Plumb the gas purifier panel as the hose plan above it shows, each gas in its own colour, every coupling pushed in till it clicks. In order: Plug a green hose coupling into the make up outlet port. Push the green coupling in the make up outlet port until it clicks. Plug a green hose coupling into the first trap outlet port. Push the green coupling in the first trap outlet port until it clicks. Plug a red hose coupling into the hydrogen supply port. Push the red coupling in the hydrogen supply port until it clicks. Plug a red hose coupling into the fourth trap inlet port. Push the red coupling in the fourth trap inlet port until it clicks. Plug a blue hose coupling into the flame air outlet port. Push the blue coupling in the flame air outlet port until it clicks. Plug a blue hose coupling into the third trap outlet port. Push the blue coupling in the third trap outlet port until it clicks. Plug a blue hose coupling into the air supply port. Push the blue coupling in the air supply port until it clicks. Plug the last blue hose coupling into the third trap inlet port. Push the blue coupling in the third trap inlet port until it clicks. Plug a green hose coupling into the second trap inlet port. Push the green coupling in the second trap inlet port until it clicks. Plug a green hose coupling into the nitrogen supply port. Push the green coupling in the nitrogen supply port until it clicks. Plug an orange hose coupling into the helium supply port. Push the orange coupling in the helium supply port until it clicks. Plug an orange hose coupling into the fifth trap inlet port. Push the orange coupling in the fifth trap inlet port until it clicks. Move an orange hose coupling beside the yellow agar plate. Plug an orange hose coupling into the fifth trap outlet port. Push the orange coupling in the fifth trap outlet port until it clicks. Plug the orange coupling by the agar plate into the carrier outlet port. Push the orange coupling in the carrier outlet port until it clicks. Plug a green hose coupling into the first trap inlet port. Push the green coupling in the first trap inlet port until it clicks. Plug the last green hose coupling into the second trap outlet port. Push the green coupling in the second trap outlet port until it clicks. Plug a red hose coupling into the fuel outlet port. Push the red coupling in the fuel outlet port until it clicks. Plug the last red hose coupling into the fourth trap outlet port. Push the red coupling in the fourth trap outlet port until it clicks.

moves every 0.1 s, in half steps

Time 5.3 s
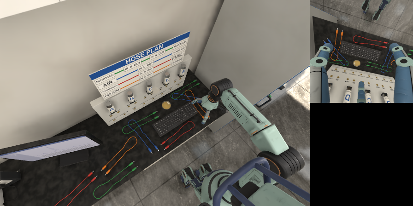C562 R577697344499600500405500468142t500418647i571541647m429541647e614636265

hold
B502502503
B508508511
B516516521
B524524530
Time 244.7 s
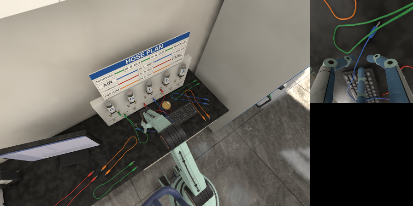C562 R485786343498600491524509597033t500475647i521512646m479512646e522665294

hold
R500500500
R500502500
R500518500
R500536500
R500544500
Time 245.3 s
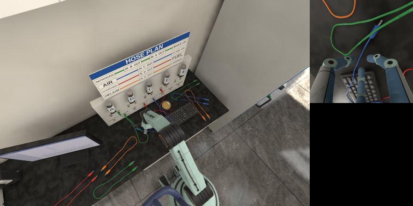C562 R485790343498600491524509597033t500475647i521512646m479512646e521667296

R500542500
R500534500
R500526500
R500516500
hold
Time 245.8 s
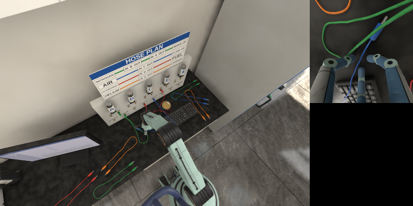C562 R485798343498600491524509597033t500475647i521512646m479512646e519672299

hold
hold
R500502498
R500506500
R500508500
R500508500
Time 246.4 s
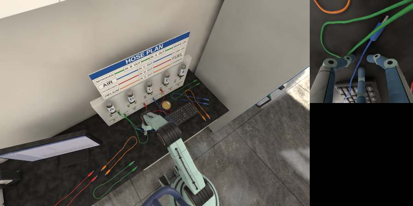C562 R485799343498600491524509597033t500475647i521512646m479512646e518673299

R500508500
R500500500
hold
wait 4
Rt500505500i497498500m504498500
R502502500i496498500
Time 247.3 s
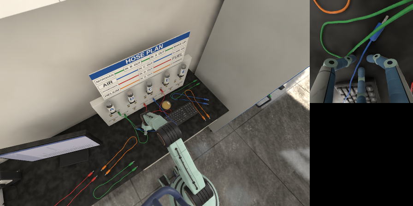C562 R485799343498600491524509597029t500478647i520511646m480512647e518673299

Rt500505500m504497500
Rt500505500i496498500m504497500
Rt500505500i496498500m504497500
Rt500505500m504498500
Rt500505500i496498500m504498500
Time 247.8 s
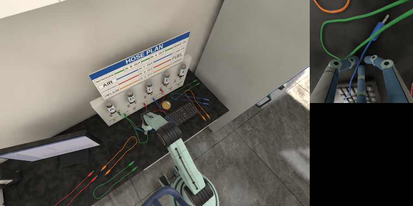C562 R485799343498600491524509597016t500485647i514508646m486508646e518673299

Rt500505500i496498500m504498500
Rt500505500m504498500
Rt500505500i496498500m504498500
R500502500t500505500i496498500m504498500
Rt500506500i496497500m505497500
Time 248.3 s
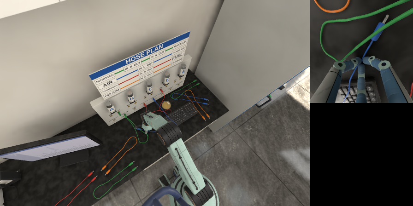C562 R485799343498600491524509597007t500491648i511506647m489506647e519673299

Rt500506500i495497500
R500504498500500502500t500507499i494497499m506497499
Rt500503498i493496499m503498499
R498506500500500500500i493495498
R498502500t500508496i493495496m508495496
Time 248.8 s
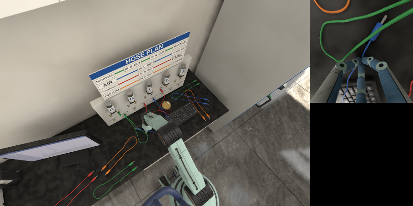C562 R485799343498600492524508597004t500492648i508505649m489505649e519673299

R500494498t500514494i488492492m514492492
R500480498t500518491i482489487m520489487
R500468500t500517490i481488486m520489486
R500462500t500516491i483488487m519489487
R500462500
